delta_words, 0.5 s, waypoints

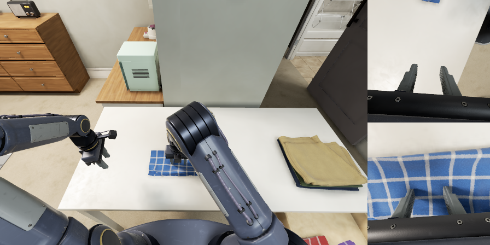R -25 759 405, 0 100 2, 100 0 -2, 51. L -316 616 334, 8 100 1, 16 0 -99, 40. Base. Head 0 49. Camera 1577, 0 75 66, 100 0 0

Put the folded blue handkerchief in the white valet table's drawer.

R down 4 L right 0 B500500500
